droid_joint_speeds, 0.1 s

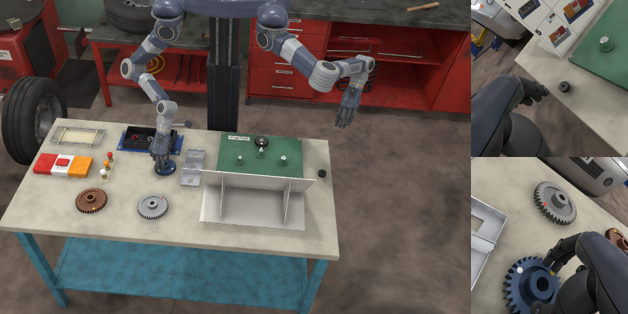R joints 89 35 -127 105 -4 -61 59, 408 -193 42, 0 0 -100, 99 -16 0, 48, tips 15 15 124, 24 78 125, 6 78 125, -10 40 66, -21 39 60. L joints 46 86 105 88 -71 -109 -155, 182 551 203, 0 0 -100, -94 34 0, 96, tips 15 12 123, 21 -106 124, 4 -106 125, -13 -107 122, -28 -104 102. Torso joints 684. Base. Camera 1616 187 1416, -68 -4 -73, -10 99 4

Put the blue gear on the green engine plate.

[0.02, -0.01, -0.06, -0.10, -0.05, 0.11, 0.06, 0.61, 0.000, 0.000, 0.000, 0.000, 0.000, 0.000, 0.000, 0.000, 0.000, 0.000, 0.000, 0.000, 0.000, 0.000, 0.000, 0.01, 0.00, 0.00, 0.00, 0.00, 0.00, 0.00, 0.00, 0.000, 0.000, 0.000, 0.000, 0.000, 0.000, 0.000, 0.000, 0.000, 0.000, 0.000, 0.000, 0.000, 0.000, 0.000, 0.002, 0.000, 0.000, 0.00]
